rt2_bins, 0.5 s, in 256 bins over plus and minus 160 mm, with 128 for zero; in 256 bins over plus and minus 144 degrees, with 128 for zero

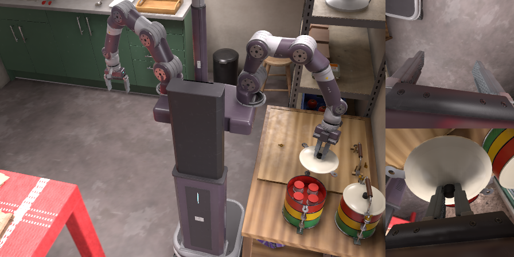R -72 -510 249, -33 11 -94, -34 -94 1, 21. L 172 528 267, 0 0 -100, 0 100 0, 94. Base. Camera -1248 -347 1396, 71 24 -67, 27 -96 -5

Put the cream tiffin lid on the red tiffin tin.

0 48 163 142 128 128 100 255 128 128 128 128 128 128 0 128 128 128
